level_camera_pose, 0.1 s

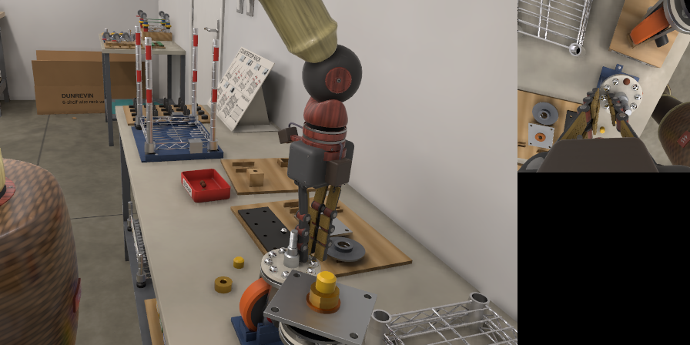R 109 390 658, 0 100 0, -78 0 -62, 18. Base. Camera 542, 3 38 93, 100 -7 0
R527598414500600500422500438018 B500500500

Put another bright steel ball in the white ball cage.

hold
